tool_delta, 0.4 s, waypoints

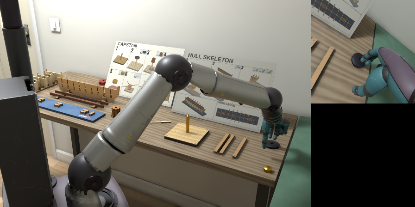R 413 587 1007, 0 100 1, 62 -1 78, 66, tips 15 7 124, 24 87 126, 6 87 125, -10 40 66, -22 39 59. Base. Camera 1439, 0 40 92, 100 1 0

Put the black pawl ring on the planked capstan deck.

R505561504499500478501t500500500i500500500m500500500r500500500l500500500
